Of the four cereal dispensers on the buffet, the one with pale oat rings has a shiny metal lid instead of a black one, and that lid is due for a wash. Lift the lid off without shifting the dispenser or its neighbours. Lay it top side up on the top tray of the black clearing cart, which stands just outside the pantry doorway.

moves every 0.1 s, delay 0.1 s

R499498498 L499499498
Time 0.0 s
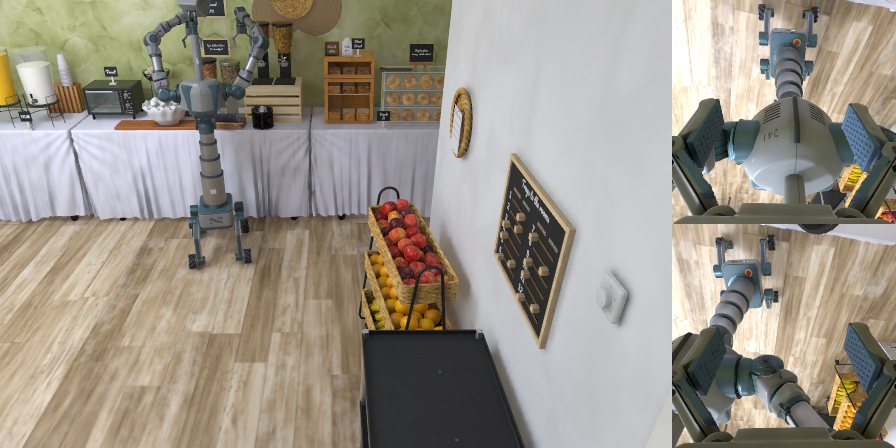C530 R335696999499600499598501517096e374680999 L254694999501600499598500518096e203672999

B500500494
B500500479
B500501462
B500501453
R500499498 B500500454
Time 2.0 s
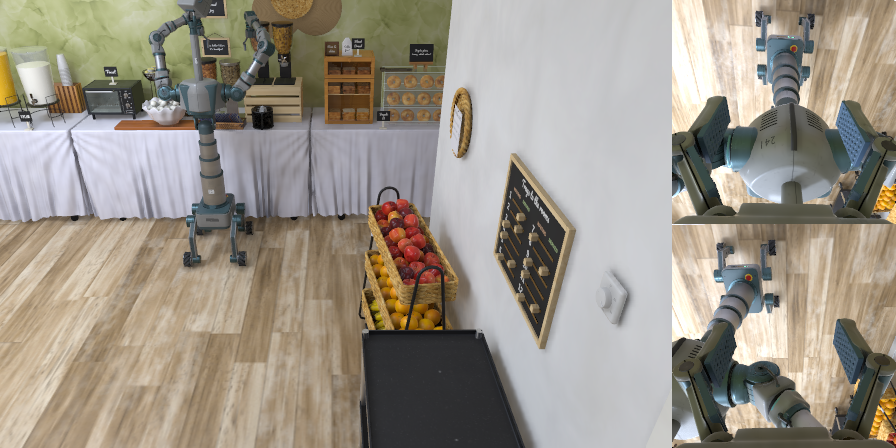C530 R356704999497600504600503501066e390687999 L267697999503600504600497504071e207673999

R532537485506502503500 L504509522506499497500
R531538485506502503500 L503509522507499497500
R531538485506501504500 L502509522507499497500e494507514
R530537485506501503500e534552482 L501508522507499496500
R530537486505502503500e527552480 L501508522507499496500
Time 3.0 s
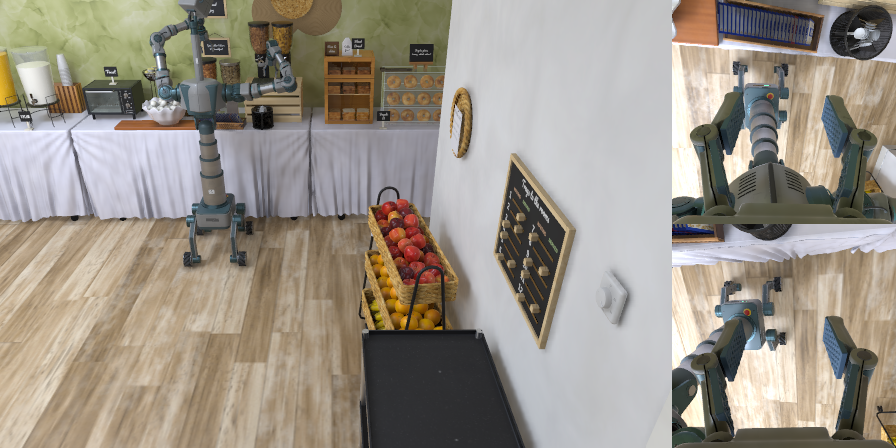C530 R383742999486596524599515498066e420736999 L271706999512597523599486506066e203677999

R491510513503501501500e503526524 L500504511504500498500
R481502522504502502500e498541559 L501505513505499498500
R473498530504501503500e493534568 L502507518505499497500e502502503
R467493535505501503500e488514558 L502508521505499497500e502504508
R462488535506501503500e485501551 L502508520506499497500
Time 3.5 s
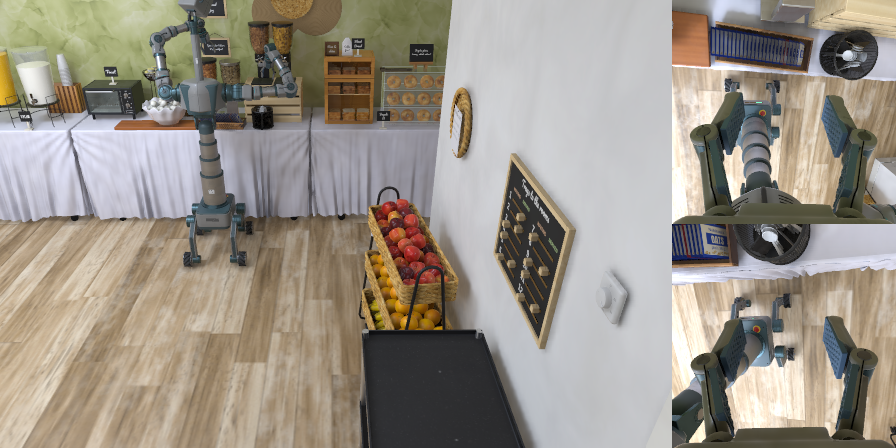C530 R373745999482593532598519498066e418752999 L273710999516593532598481506066e203679999

R460487535506501503500e481500550 L502507520507499496500
R461487535507502503500e479501546 L502508520507499496500
R461488537507502504500e477500542 L502508522507499497500
R462488537507501505500 L503508522507499497500
R463488536507501504500 L503508521507499496500
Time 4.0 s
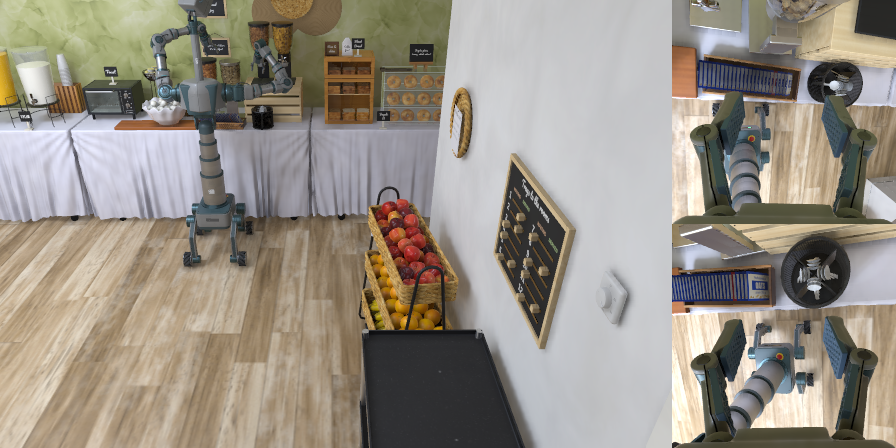C530 R352739999478588542597525498066e406751999 L274716999521588543597475505066e203681999

R463488536507502504500 L503508521507499496500
R462488536507502504500 L503508521507499496500
R462488536507501504500 L503509521507499497500
R462489537507501504500 L502508521507499497500
R463488537508502505500 L503508522507499496500
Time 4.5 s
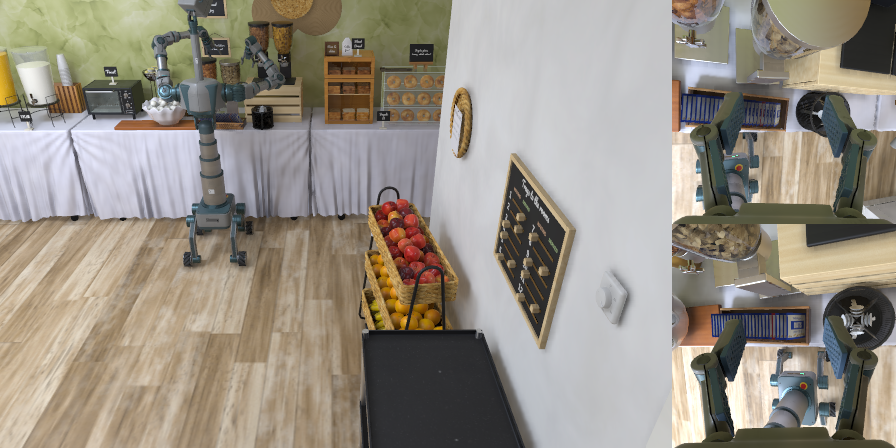C530 R332733999474581552595531498066e390748999 L277721999525581554595468503066e204685999

R463489536508502505500 L502507522507499496500e506506509
R464489536507501504500 L502508521506499496500
R467489533506501504500 L502507518506499497500
R471491529506501504500 L502506516506499497500
R478493522505501503500e483497509 L502504512
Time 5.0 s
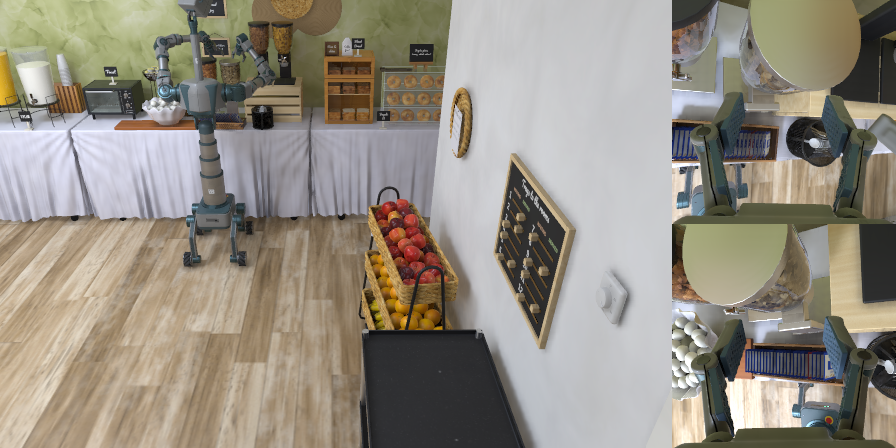C530 R313728999471573562593537500066e374745999 L279726999529573562592462501066e206688999

R485495515504501502500e492494503 L501502507503500499500
R494497506 L500499502
hold
hold
hold
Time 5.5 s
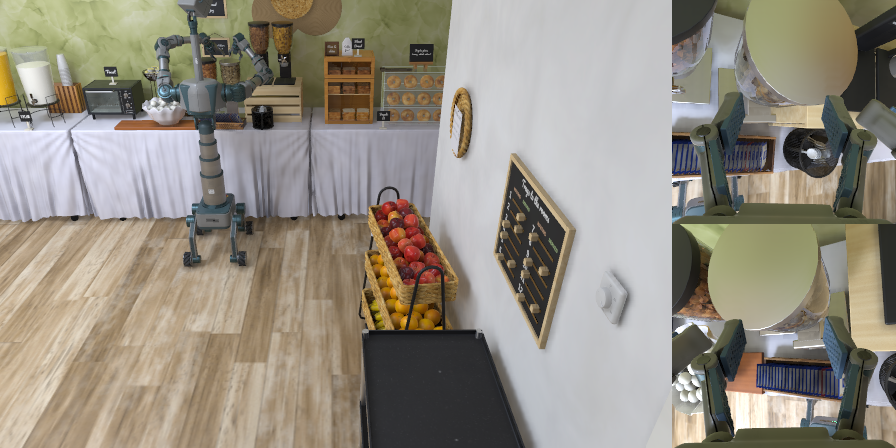C530 R309727999470571564592538500066e372743999 L279727999530571564592461500066e207688999

R500499500 L498499499
hold
L497498498
hold
hold
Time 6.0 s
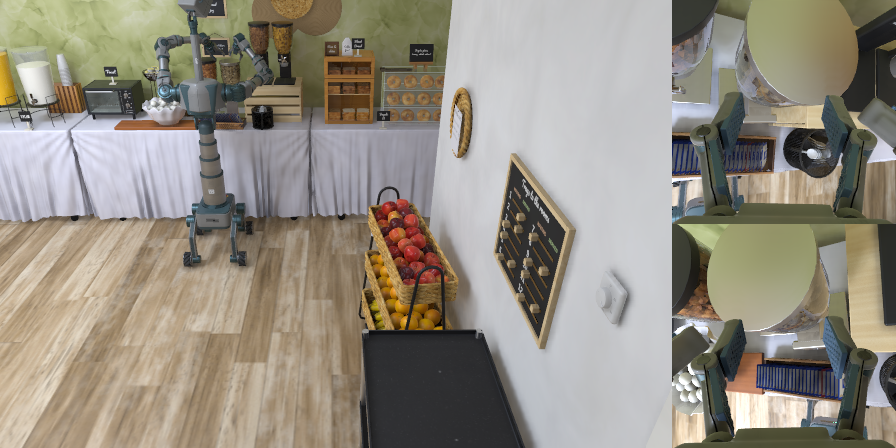C530 R310727999470570564592539501066e373743999 L279727999530571564592461500066e206688999

L498498498
hold
hold
R498499513 L498499513500499499500
R498499528 L497500528
R497501537499500500500 L497502539
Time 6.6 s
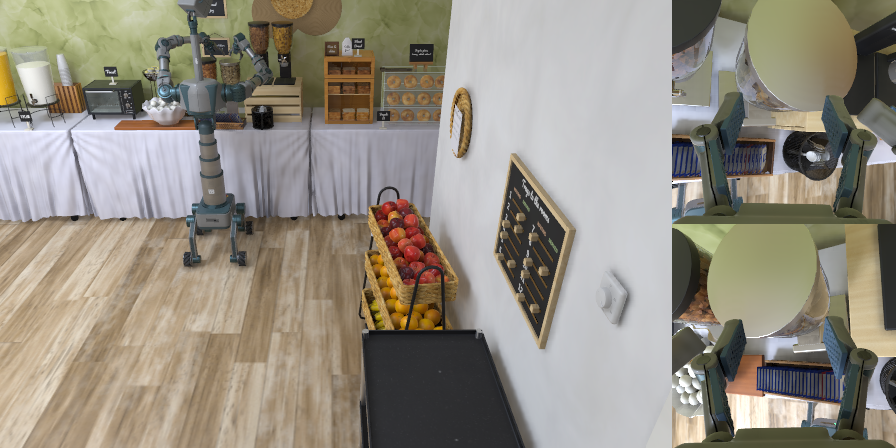C530 R310727999470571564592539500066e370742999 L278727999529571564592461501066e208692999

R496502540 L497503541
R497504534 L497505534e521523522
R497507526 L498507526
R498510517 L499510517
R499514511 L500515510
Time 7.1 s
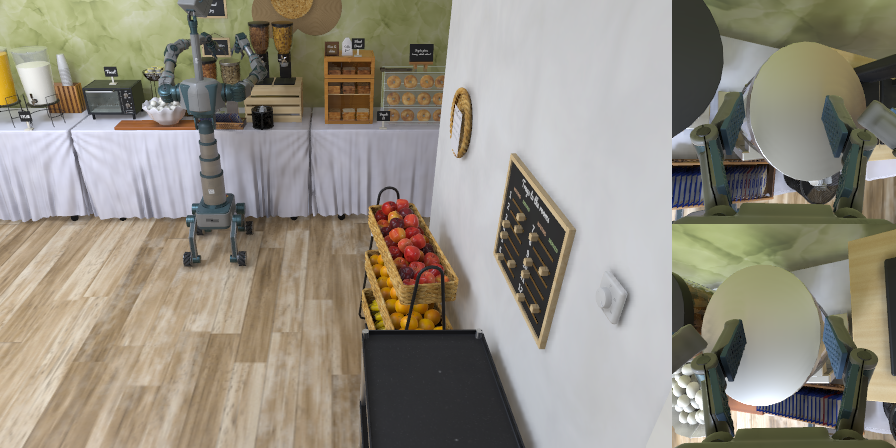C530 R309731999470571563592539500066e361740999 L278731999530571564592461501066e217701999

R499515505 L500515505
R498514500 L500513500
R497510498 L500510498
R497506498 L500506497501500500500
R498503498 L500503498
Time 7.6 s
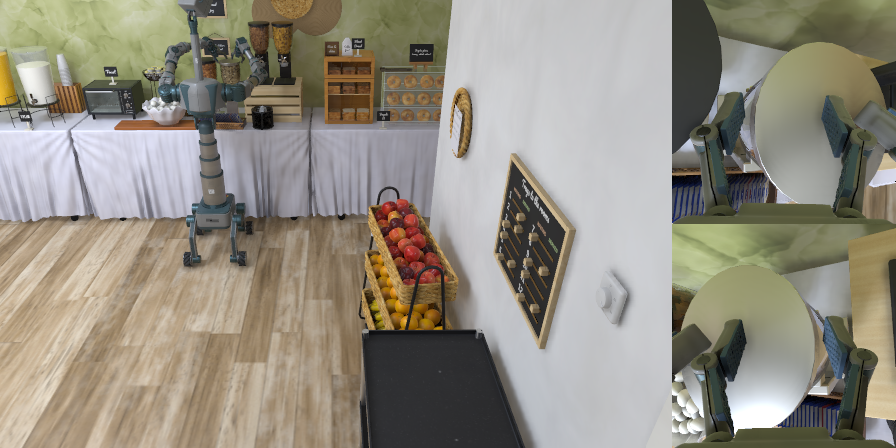C530 R308738999470571564592539500066e361745999 L279739999529571564592461501066e217705999

hold
hold
hold
R499498498500500500477 L498498497500500500477
hold
hold
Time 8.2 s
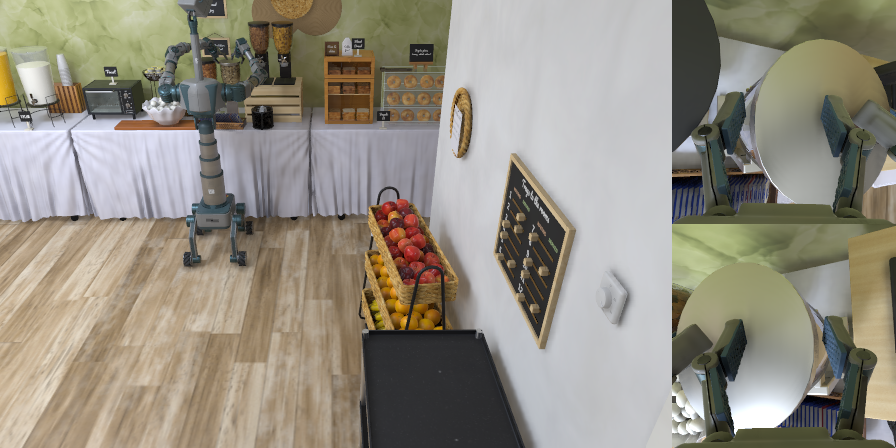C530 R309739999470571564592539500056e362746999 L279739999529570565592461501053e217705999

hold
hold
hold
hold
L502499498500500501494
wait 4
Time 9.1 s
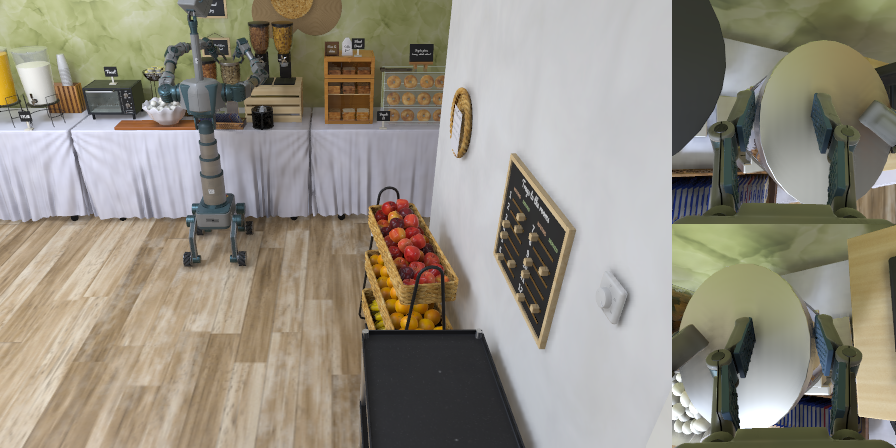C530 R309739999469570564591541499050e362746999 L278739999530570565592460501048e216705999

R495496498 L502495497
R494491497 L502490497
R493484493 L501483493500501501500
R490480487 L500479487
R487479477 L498478477
R484481468 L496480467
